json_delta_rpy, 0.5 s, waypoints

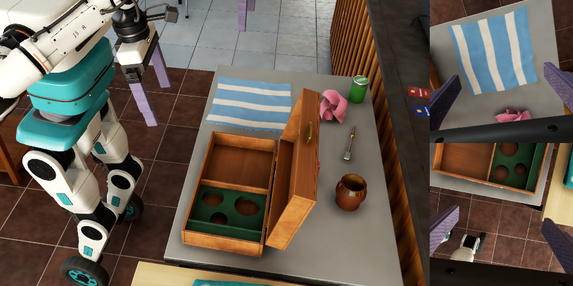R 424 -241 374, 20 4 -98, 15 -99 -1, 128. L 514 301 320, 0 0 -100, 0 100 0, 128. Base. Camera 743 -943 973, -19 70 -69, 97 26 0

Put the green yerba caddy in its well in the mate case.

{"right": {"position": {"x": 2.3, "y": 1.5, "z": -0.3}, "rotation": {"roll": 0.0, "pitch": 0.1, "yaw": 0.0}}, "left": {"position": {"x": 0.7, "y": 1.2, "z": -1.0}, "rotation": {"roll": 0.0, "pitch": 0.1, "yaw": 0.0}}, "base": {"forward": 47.0, "left": 4.5, "turn_left": 10.1}}
